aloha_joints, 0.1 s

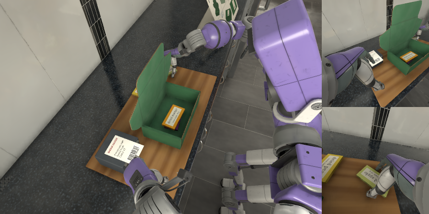R joints 116 74 -77 117 61 -69 82, 556 -288 26, 16 31 -94, 88 -47 -1, 52, tips 15 1 124, 15 92 125, 6 43 74, -10 40 66. L joints 125 73 -62 102 114 -78 17, 479 247 166, -18 -38 -91, -91 42 0, 49, tips 15 -3 124, 15 -91 126, 6 -44 74, -10 -40 66. Torso joints 330. Base. Camera 395 424 732, 16 -57 -81, -98 -22 -4
[2.185, 1.278, -1.081, 1.789, 1.985, -1.365, 0.305, 0.52, 0.015, -0.003, 0.124, 0.015, -0.091, 0.126, 0.006, -0.044, 0.074, -0.010, -0.040, 0.066, 2.031, 1.289, -1.337, 2.039, 1.063, -1.202, 1.430, 0.54, 0.015, 0.001, 0.124, 0.015, 0.092, 0.125, 0.006, 0.043, 0.074, -0.010, 0.040, 0.066, 0.330, 0.000, 0.000, 0.000]

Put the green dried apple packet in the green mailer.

[2.184, 1.279, -1.081, 1.789, 1.985, -1.365, 0.305, 0.51, 0.016, -0.003, 0.124, 0.015, -0.091, 0.126, 0.006, -0.044, 0.074, -0.010, -0.040, 0.066, 2.031, 1.288, -1.336, 2.039, 1.063, -1.202, 1.431, 0.48, 0.015, 0.007, 0.124, 0.015, 0.087, 0.125, 0.006, 0.043, 0.073, -0.010, 0.040, 0.066, 0.330, 0.000, 0.000, 0.000]
